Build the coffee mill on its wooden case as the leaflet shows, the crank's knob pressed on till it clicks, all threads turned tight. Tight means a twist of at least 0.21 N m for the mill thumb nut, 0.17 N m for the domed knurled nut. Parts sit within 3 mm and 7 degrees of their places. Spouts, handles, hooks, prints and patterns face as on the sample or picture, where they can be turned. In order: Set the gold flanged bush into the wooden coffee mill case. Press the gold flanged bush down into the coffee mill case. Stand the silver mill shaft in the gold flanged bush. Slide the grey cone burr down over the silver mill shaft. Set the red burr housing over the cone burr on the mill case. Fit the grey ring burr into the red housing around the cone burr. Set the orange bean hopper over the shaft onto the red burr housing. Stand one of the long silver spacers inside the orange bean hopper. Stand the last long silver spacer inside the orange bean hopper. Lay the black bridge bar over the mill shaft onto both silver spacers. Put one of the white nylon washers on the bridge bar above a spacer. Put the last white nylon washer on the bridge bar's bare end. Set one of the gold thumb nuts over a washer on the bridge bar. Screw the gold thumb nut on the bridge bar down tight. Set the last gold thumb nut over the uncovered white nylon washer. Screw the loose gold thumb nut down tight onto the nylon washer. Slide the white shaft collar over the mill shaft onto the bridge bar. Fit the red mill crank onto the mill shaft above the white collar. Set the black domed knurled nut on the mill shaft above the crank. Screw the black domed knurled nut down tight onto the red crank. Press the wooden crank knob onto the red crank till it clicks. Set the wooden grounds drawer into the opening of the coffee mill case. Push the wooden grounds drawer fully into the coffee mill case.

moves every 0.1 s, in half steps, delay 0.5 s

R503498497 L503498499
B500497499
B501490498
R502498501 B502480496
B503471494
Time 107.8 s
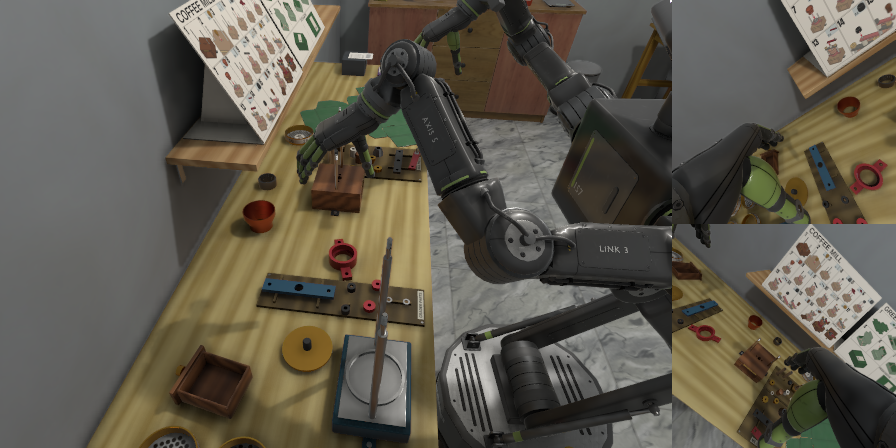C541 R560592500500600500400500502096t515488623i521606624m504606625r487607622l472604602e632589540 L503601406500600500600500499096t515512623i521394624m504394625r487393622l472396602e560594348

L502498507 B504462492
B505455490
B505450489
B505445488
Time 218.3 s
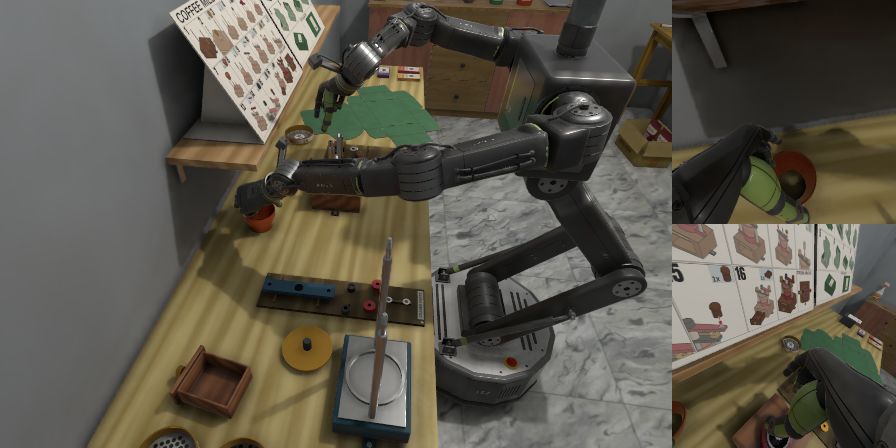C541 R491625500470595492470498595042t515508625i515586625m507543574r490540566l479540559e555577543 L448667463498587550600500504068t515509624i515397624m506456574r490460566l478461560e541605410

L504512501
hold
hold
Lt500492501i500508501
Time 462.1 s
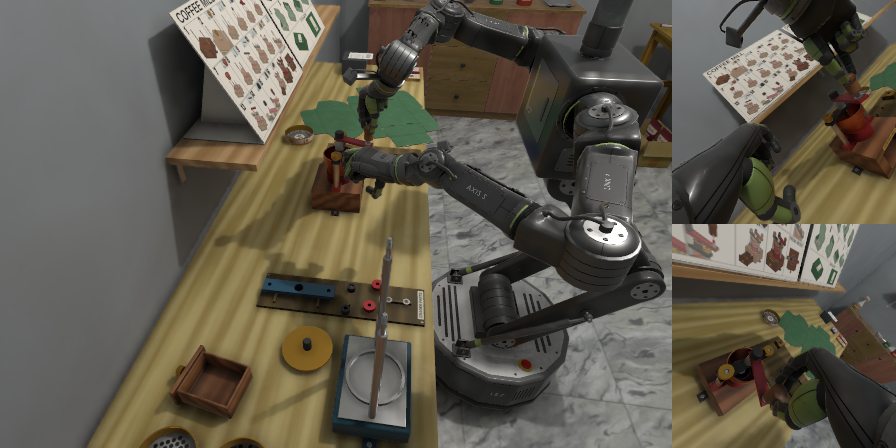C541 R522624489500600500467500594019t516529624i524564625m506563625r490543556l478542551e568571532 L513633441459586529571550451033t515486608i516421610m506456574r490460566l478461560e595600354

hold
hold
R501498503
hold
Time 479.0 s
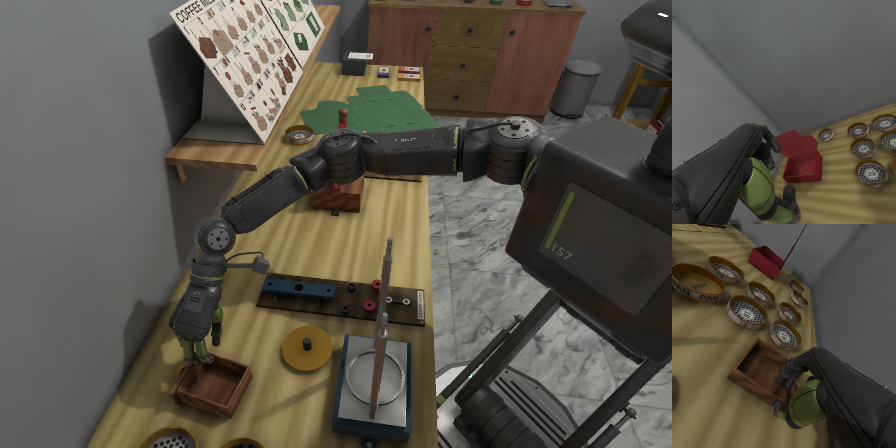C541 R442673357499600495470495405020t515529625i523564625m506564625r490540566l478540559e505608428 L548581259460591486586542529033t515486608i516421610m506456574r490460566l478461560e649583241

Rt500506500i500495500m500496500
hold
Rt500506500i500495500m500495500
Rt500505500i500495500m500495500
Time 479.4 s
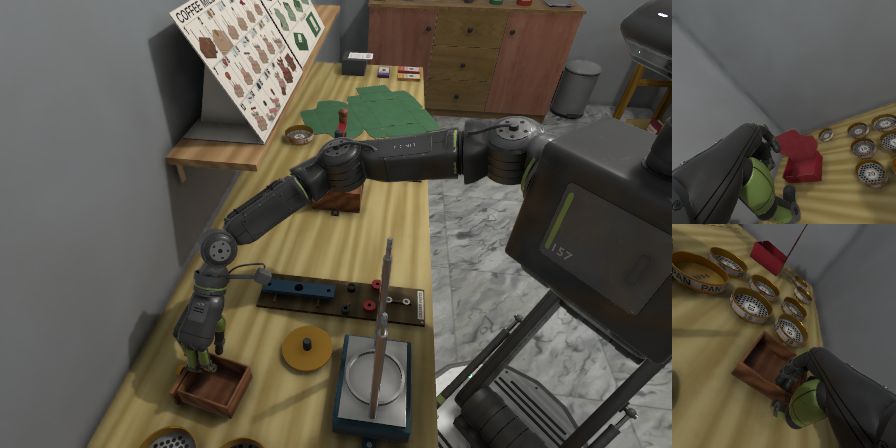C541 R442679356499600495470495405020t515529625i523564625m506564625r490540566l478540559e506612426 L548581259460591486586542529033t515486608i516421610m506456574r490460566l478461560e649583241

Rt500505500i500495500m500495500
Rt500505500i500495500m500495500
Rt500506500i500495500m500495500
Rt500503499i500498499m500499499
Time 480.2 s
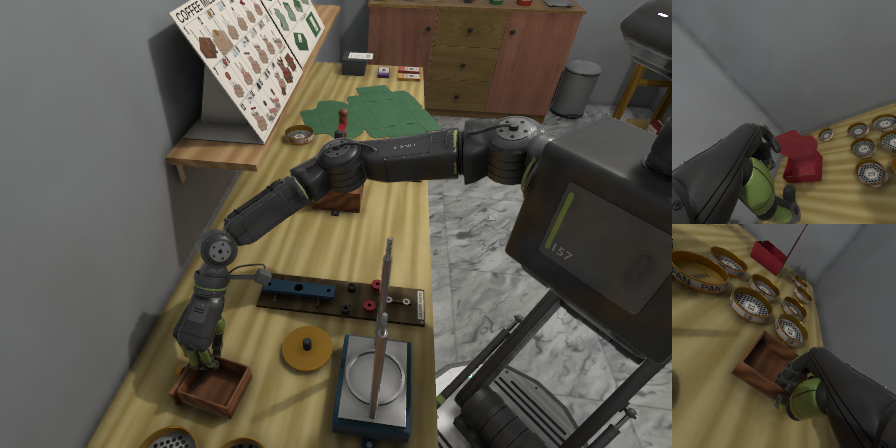C541 R442679356499600495470495405003t515538625i524556626m506556625r490540566l478540559e506612426 L548581259460591486586542529033t515486608i516421610m506456574r490460566l478461560e649583241

Rr500500497
Rl500500498
Rr500500497l500500498
R502494501
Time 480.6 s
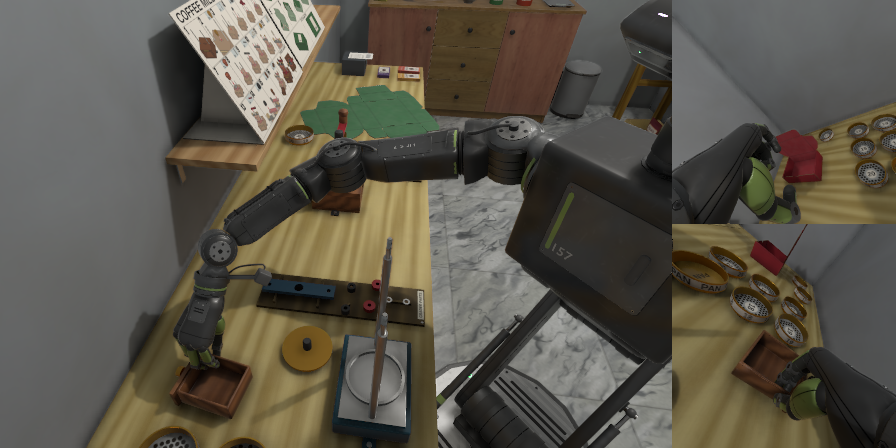C541 R442679356499600495470495405001t515539624i524555626m506555625r490540565l479540558e506612426 L548581259460591486586542529033t515486608i516421610m506456574r490460566l478461560e649583241

R502482501499502502500r500501497l500501498
R504470501499504502500
R511466498502512501500e499468521
R520466492502522501500t502517494r500501499l500501498e497460525
R528462489500530500500e502452530
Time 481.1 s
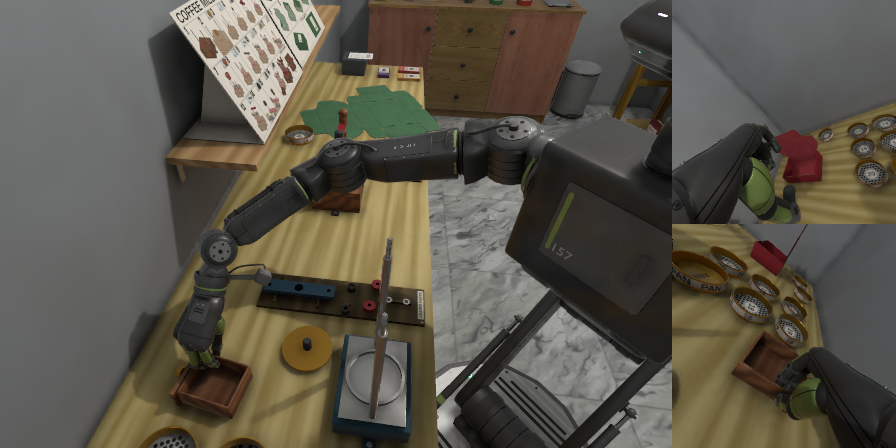C541 R442679356499600495470495405000t515540624i524554625m506555625r490540560l479540554e506612426 L548581259460591486586542529033t515486608i516421610m506456574r490460566l478461560e649583241

R534458489500536500500e502450529
R536456488500538500500m500491496r500501499e502454522
R536456488498538499500e504458518
R534456489498538499500e503464510 L502498501
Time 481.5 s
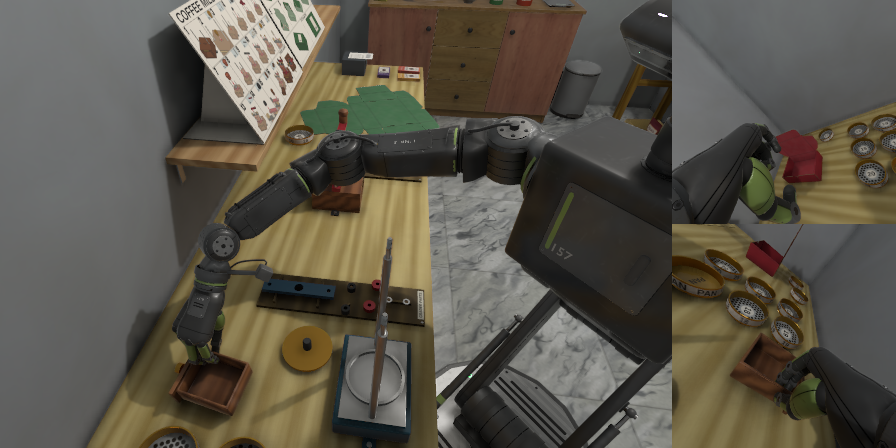C541 R443675356498600495466495406000t515540624i524555625m506555625r490540558l478541552e506608429 L548581259460591486586542529033t515486608i516421610m506456574r490460566l478461560e649583241

R533454487499540497500
R533454487500540500500
R532456488500540500500
R534454489498540499500
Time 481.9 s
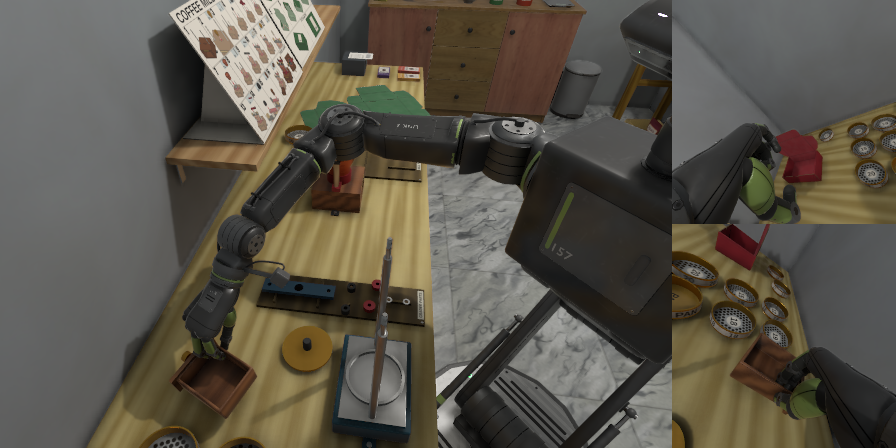C541 R450666354496600496444495417000t515540624i524555625m506555625r490541557l478542551e506597436 L548581259460591486586542529033t515486608i516421610m506456574r490460566l478461560e649583241

R534454489500538500500
R535456487500538500500
R535458487500538500500
R534458489500538500500
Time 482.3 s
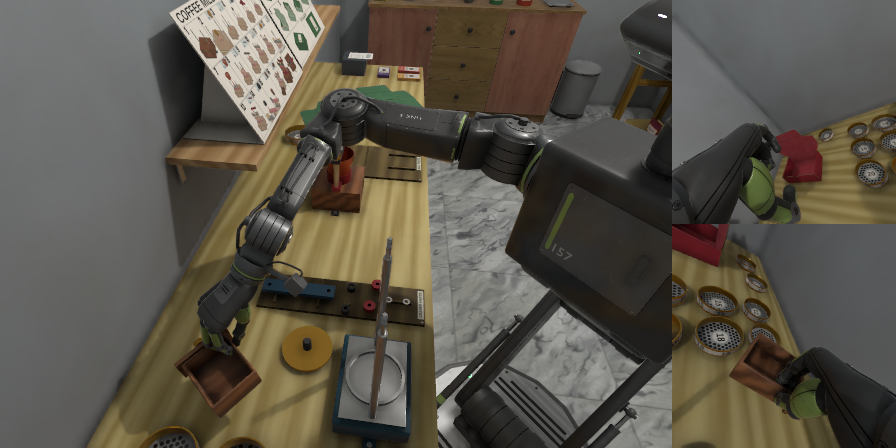C541 R457657351496600497423495437000t515540624i524555625m507556626r490542556l478542551e507591438 L548581259460591486586542529033t515486608i516421610m506456574r490460566l478461560e649583241

R534456489501538498500e493472461
R536456488501538498500e493470455
R535458487500538500500e495474451
R534458489500538500500t503516494i497490497m499490495r499501500
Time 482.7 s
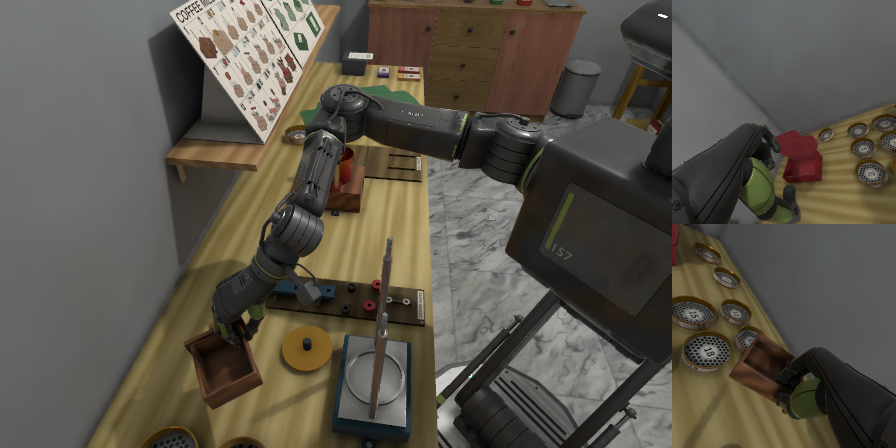C541 R464648349495600498407494463000t515540624i524555625m507556626r490542556l478542551e506587434 L548581259460591486586542529033t515486608i516421610m506456574r490460566l478461560e649583241

R534456489501538498500
R534456489501538498500
R534458489500536500500
R534458489500536500500e509460448
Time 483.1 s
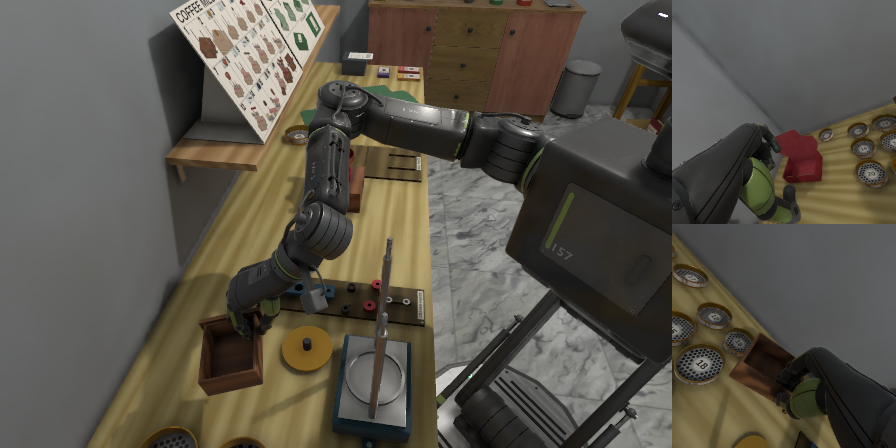C541 R472638346495600499401495491000t515540624i524555625m507556626r490542556l478542551e504582426 L548581259460591486586542529033t515486608i516421610m506456574r490460566l478461560e649583241

R536458490501536498500e518440447
R536456490501538498500e524436447
R534458489501538498500e528440448
R534458489500536500500e531440450
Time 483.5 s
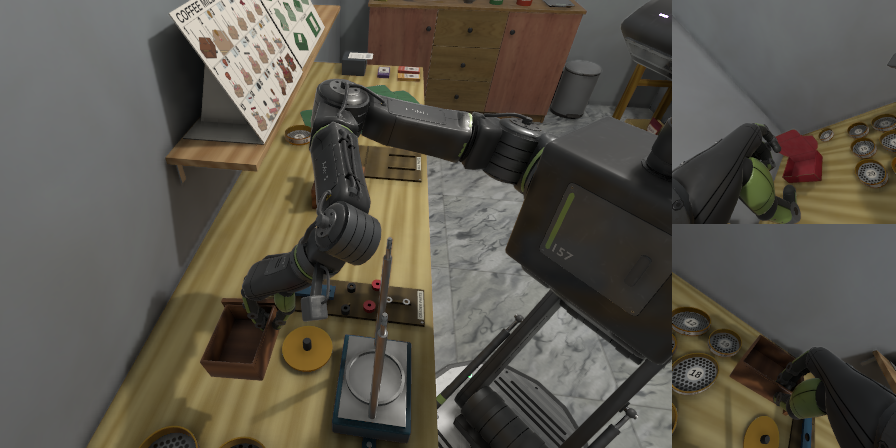C541 R479629344495600501402495521000t515540624i524555626m507555625r490543556l478542551e504577416 L548581259460591486586542529033t515486608i516421610m506456574r490460566l478461560e649583241

R534456489502536501500e535444451
R534456489503538499500e541446453
R533458491501538498500e543450454
R533460491500536500500e541458460
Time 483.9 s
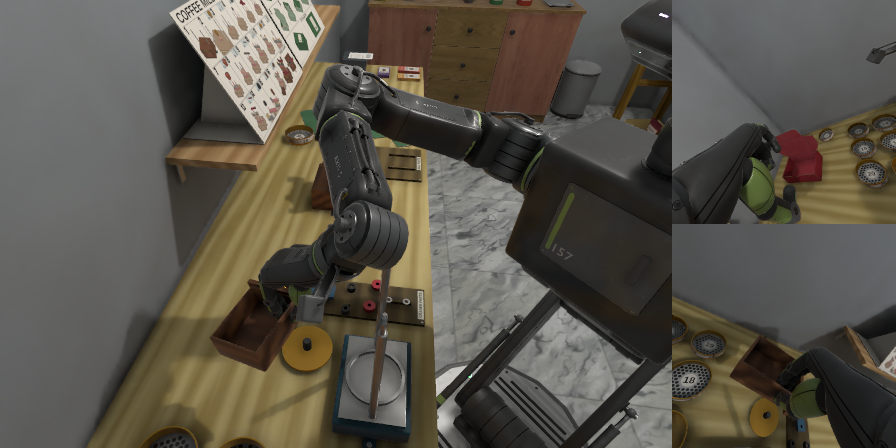C541 R486620341495600502412495548000t515540624i524555626m507555625r489543556l478542551e507566405 L548581259460591486586542529033t515486608i516421610m506456574r490460566l478461560e649583241

R531462492500532500500e537466463
R523470496501526498500e529476472
R515478499501518498500e520486480
R508488501
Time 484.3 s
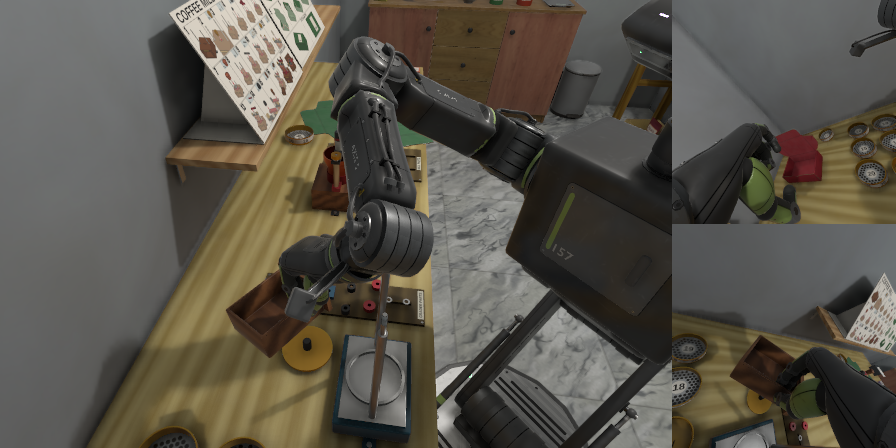C541 R494611338496600504430494571000t515540624i524555626m507555625r489543556l478542551e515553394 L548581259460591486586542530033t515486608i516421610m506456574r490460566l478461560e649583241

R501496503500502500500
R501498503
R501498503
hold
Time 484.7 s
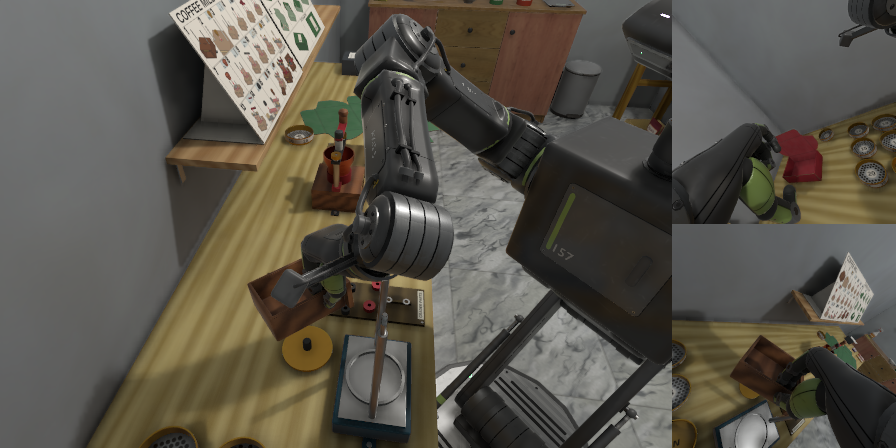C541 R500603336497600504449495586000t515540624i524555626m507555625r489543556l478542551e523545387 L548581258460591487586542530033t515486608i516421610m506456574r490460566l478461560e649583241

hold
R500498504
R500500506
hold
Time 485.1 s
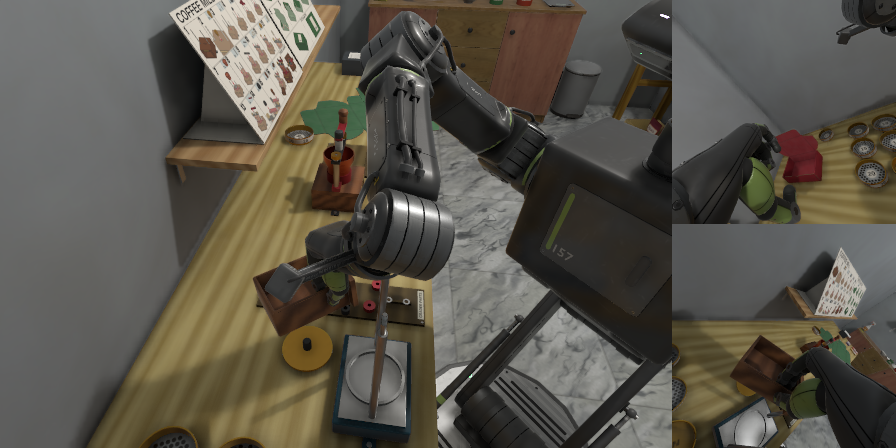C541 R501602336498600504453495588000t515540624i524555626m507555625r489543556l478542551e525545386 L548581259460591486586542529033t515486608i516421610m506456574r490460566l478461560e649583241

hold
hold
B499498497
B496494489
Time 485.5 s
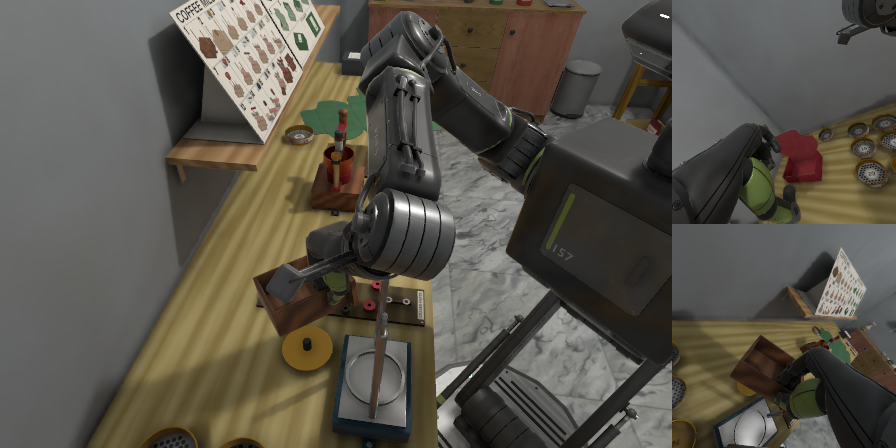C541 R501602336498600505453495588000t515540624i524555626m507555625r489543556l478542551e525545386 L548581259460591487586542529033t515486608i516421610m506456574r490460566l478461560e649583241

B492487477
Rt502515494m498490494 B488481464
B483475453
B480470445
B477465437
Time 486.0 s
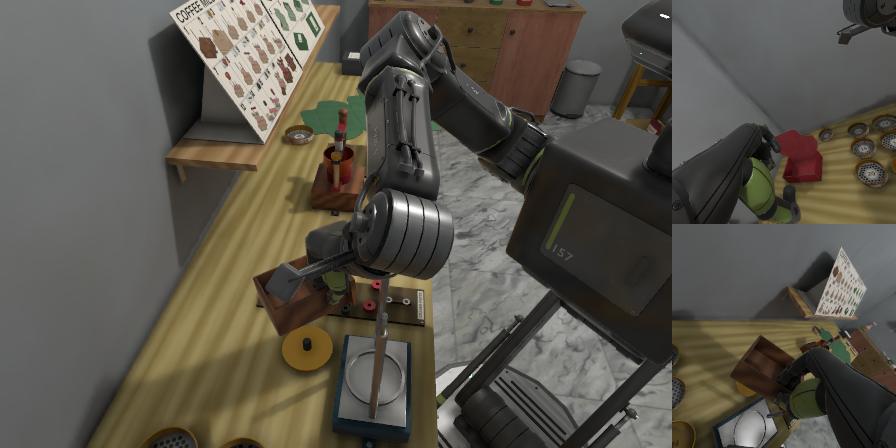C541 R501602337498600505453495588000t515540624i524555626m507555625r489543556l478542551e524545387 L548581259460591487586542529033t515486608i516421610m506456574r490460566l478461560e649583242

B475463431
B472461426
B472461425
B472461425
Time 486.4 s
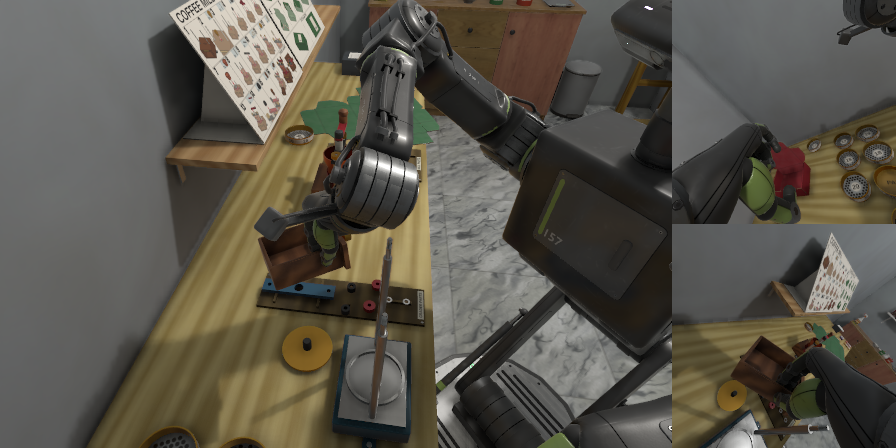C541 R498602358498600505462495592000t515540624i523555626m506555625r489543556l478542551e526545406 L537581276459591491588542520033t515486608i516421610m506456574r490460566l478461560e635583249

B473461427
B475463431
B477467437
B480471446
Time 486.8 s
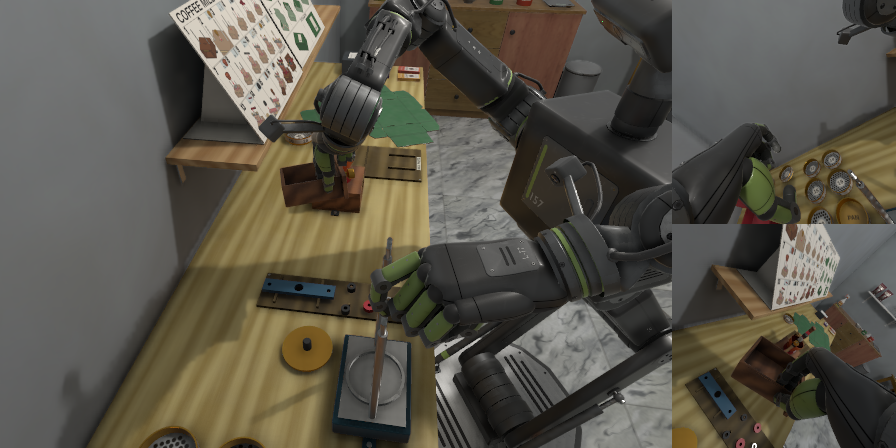C541 R499602404499600505482495598000t515540624i523555626m506555625r489543556l478542551e537545445 L520581316458591500591542501033t515486608i516421610m506456574r490460566l478461560e610583268

R502496494502500501500 B484475455
R501496496i498490496m500492496 B488482466
B492488477
B496494488
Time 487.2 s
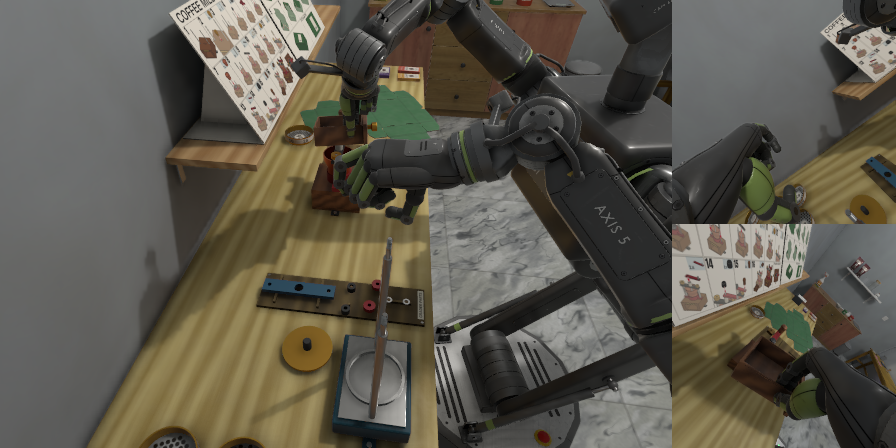C541 R511602452500600505505495600000t515540624i523555626m506554625r489543556l478542551e557545482 L512581361459591509589542481033t515486608i516421610m506456574r490460566l478461560e589583294

B499494497
B501484501
B501469501
B500456501
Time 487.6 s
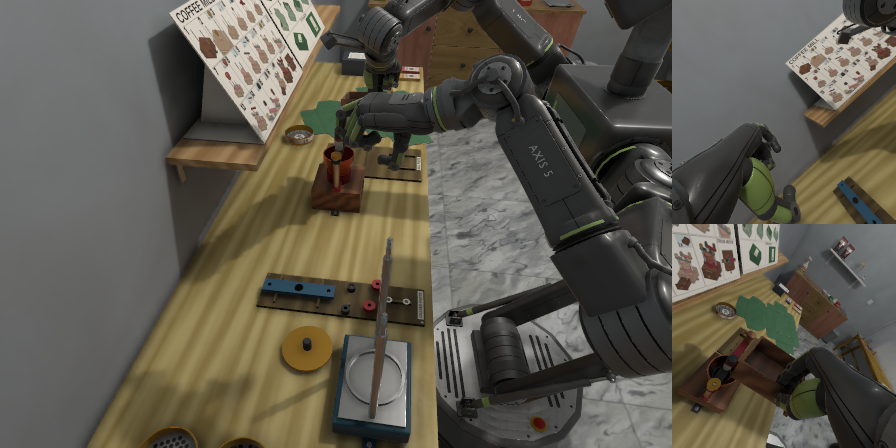C541 R524602480501600505519495598000t515540624i523555626m506555625r489543556l478542551e574545503 L512581390460591514585542468033t515486608i516421610m506456574r490460566l478461560e579583312

B500447500
B501442500
B501442500
B500448501
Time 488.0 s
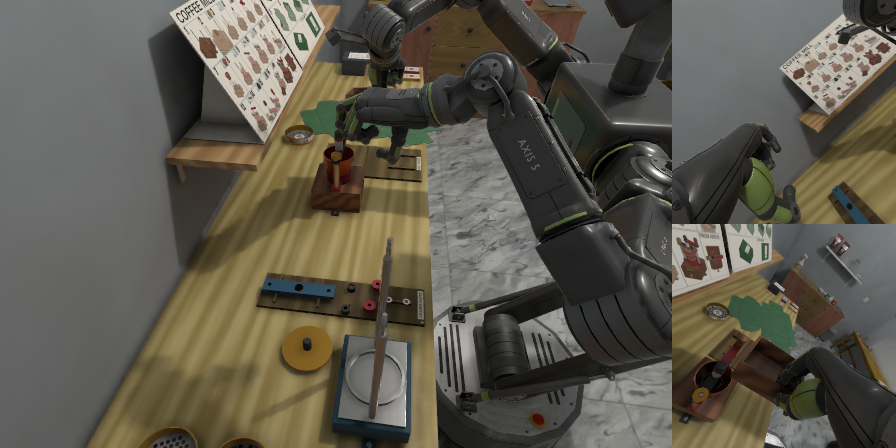C541 R526602484501600506521494598000t515540624i523555626m506555625r489543556l478542551e577545508 L512582394461591516585542467033t515486608i516421610m506456574r490460566l478461560e578583318

B500457501
B500469500
B500482500
hold
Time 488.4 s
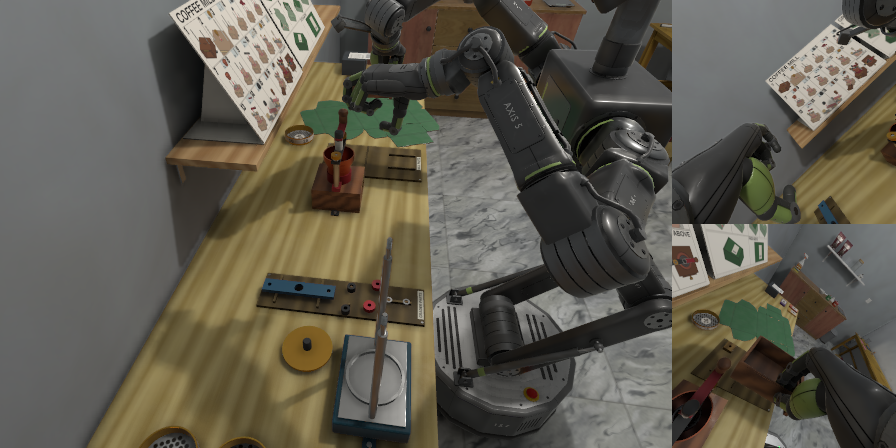C541 R529602509501600505521495598000t515540624i523555626m506555625r489543556l478542551e579545531 L515581419461591515584542467033t515486608i516421610m506456574r490460566l478461560e579583340

hold
hold
hold
hold
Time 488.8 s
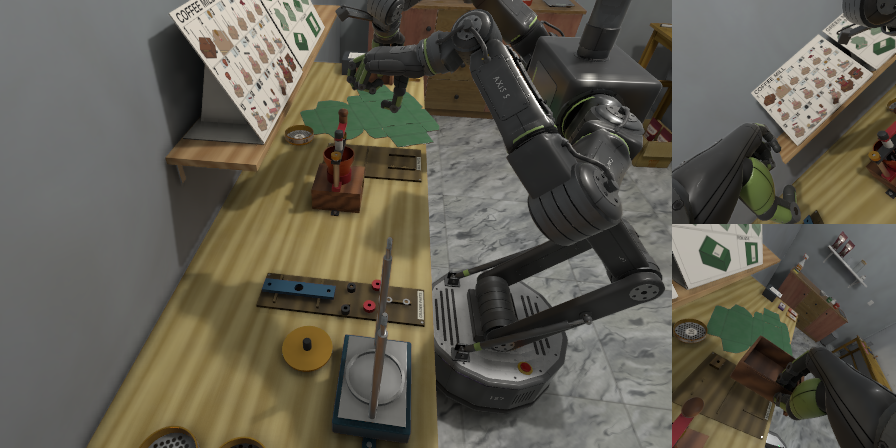C541 R531602528501600505521495598000t515540624i523555626m506555625r489543556l478542551e581545550 L517581438461591515584542467033t515486608i516421610m506456574r490460566l478461560e583583359

hold
hold
hold
hold
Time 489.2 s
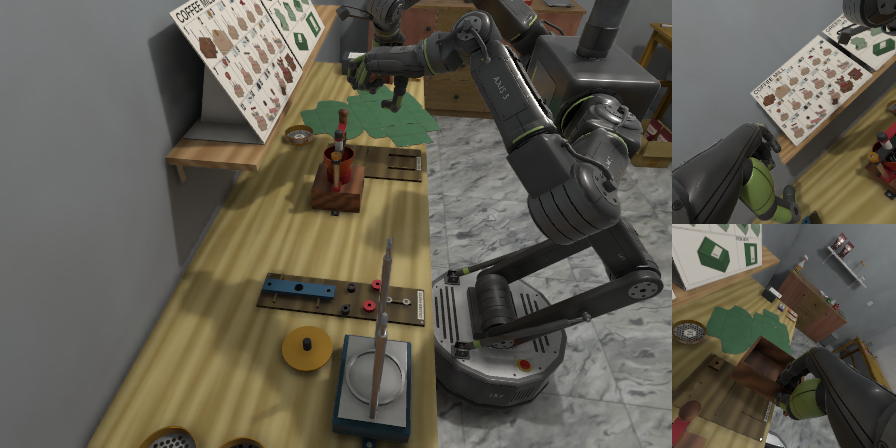C541 R531602527501600506521494598000t515540624i523555626m506555625r489543556l478542551e581545551 L517581437461591516585542467033t515486608i516421610m506456574r490460566l478461560e583583360

R506516485502500501500
R509536471
R513554454504502500500
R515566442506502500500
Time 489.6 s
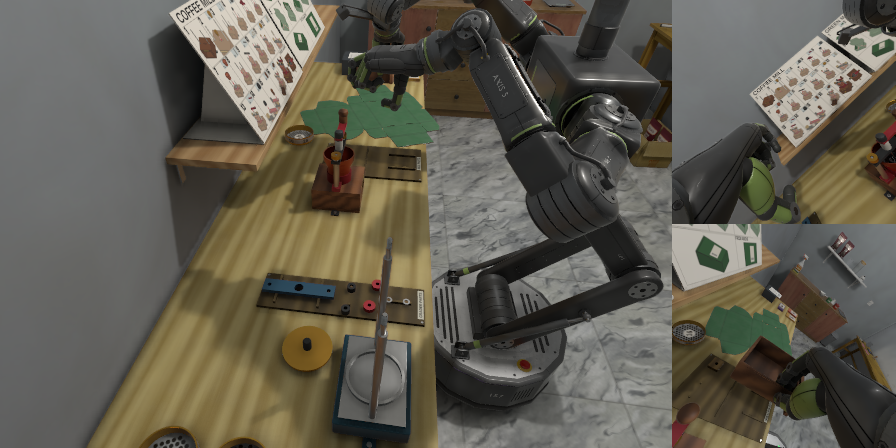C541 R531602529501600505521495598000t515540624i523555626m506555625r489543556l478542551e581545551 L517581439461591515584542467033t515486608i516421610m506456574r490460566l478461560e583583360

R516574433508502501500t501515495
R516576433506502500500
R515576435506502502500e464560448
R517576436506502502500e458584457
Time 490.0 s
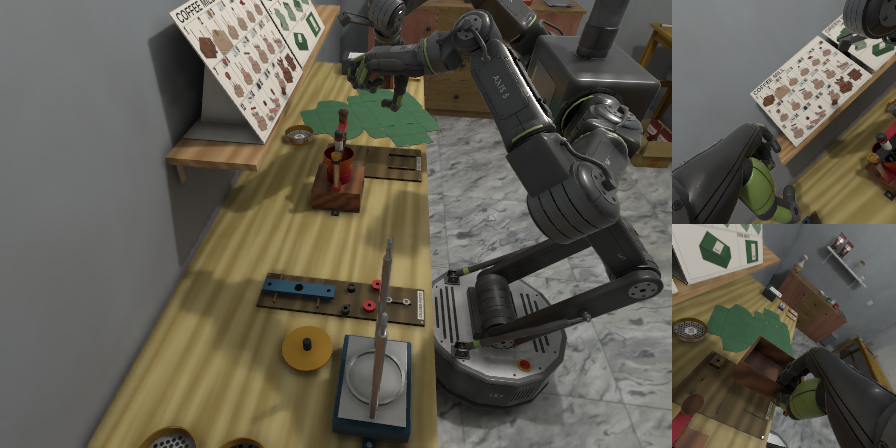C541 R531606525501600506521494598000t515540624i523555626m506555625r489543556l478542551e580546549 L517581438461591515585542467033t515486608i516421610m506456574r490460566l478461560e583583360

R515576437506502500500e461596456
R515578435506502500500e477574434
R518578434506502500500e498542408 L503498503
R517578436506502502500e510532399
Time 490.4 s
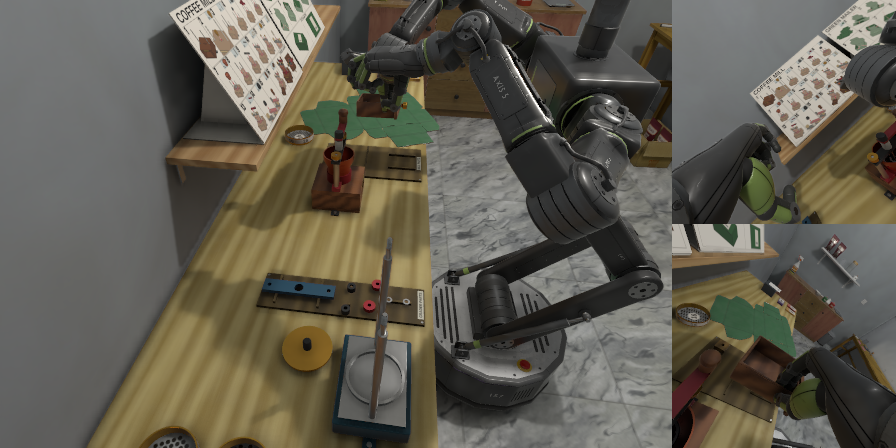C541 R534623511501599512522488597000t515539624i523554626m506555625r489543556l478542551e573554537 L517581438461591515585542467033t515486608i516421610m506456574r490460566l478461560e583583360

R514584444506500502500e511550412
R509568465503500499500e505556446
R502530488
hold
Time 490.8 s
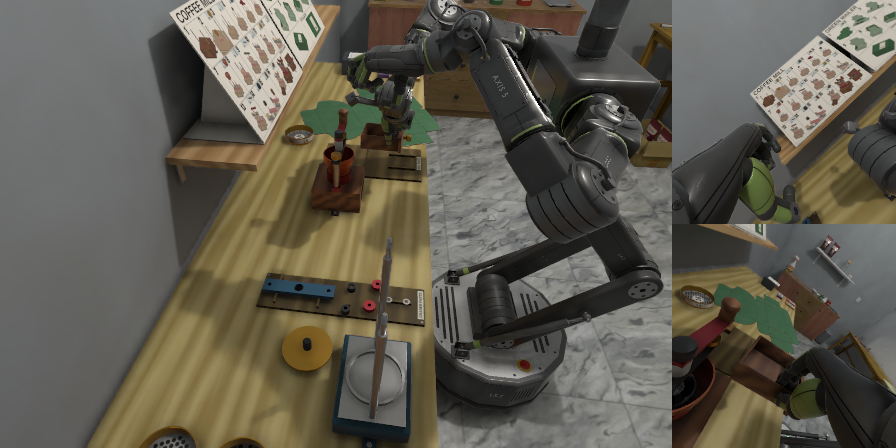C541 R537640496500599517524484596000t515539624i523554626m506555625r489543556l478542551e565572525 L517581439461591515585542467033t515486608i516421610m506456574r490460566l478461560e583583360

hold
hold
hold
hold
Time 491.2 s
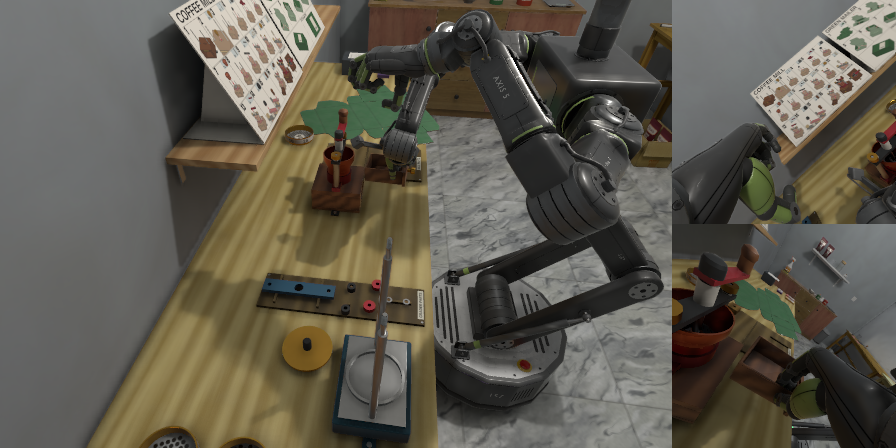C541 R540658484500598521524480595000t515539625i523554626m506555625r489543556l478542551e567582508 L517581438461591516585542467033t515486608i516421610m506456574r490460566l478461560e583583361

R501498503
R500498504 B500501500
R502498507 B499502500
R501498509 B498503500
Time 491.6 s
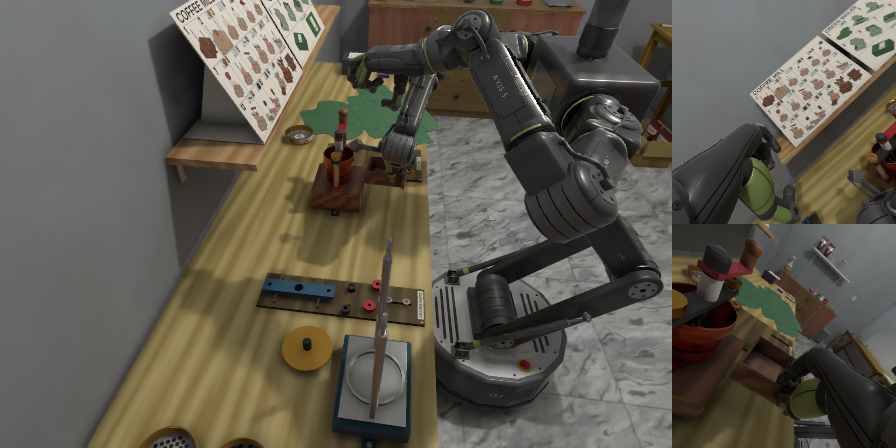C541 R540658484500598520525480595000t515539625i523554626m506555625r489543556l478542551e567582508 L517581439461591515584542467033t515486608i516421610m506456574r490460566l478461560e582583361

R499496508 B498504500
R498496510 B497504500
R497498514 B497505500
R496498516 B496506500
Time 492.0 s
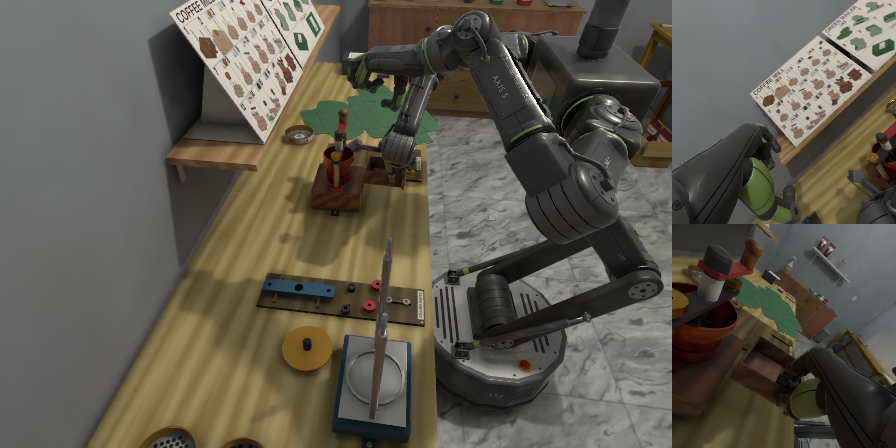C541 R539658484500598520524480595000t515539625i523554626m506555625r489543556l478542551e567582508 L517581439461591515585542467033t515486608i516421610m506456574r490460566l478461560e582583361

R496496518 B496507500
R496496518 B495508500
R495498519 B495509501
R494498521 B494510501
